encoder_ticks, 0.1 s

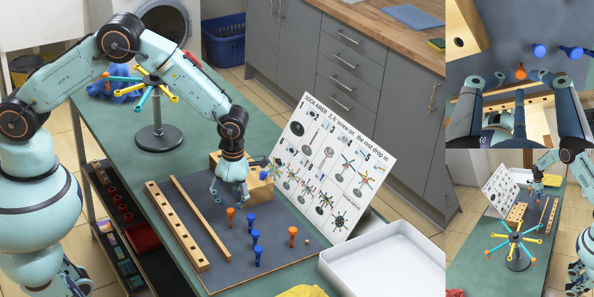R joints 36 42 88 4 46 97, 453 -333 115, 0 0 -100, -72 -70 0, 36, tips 0 -27 147, 22 13 146, -22 13 147. Torso joints 315. Base. Camera -159 -1459 1158, 38 73 -56, 89 -46 0
2457,2525,3049,2093,2576,3156,36,0,-27,147,22,13,146,-22,13,147,315,0,0,2048

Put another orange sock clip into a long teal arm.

2461,2532,3054,2102,2565,3145,36,0,-27,147,23,13,146,-23,13,147,315,0,0,2048
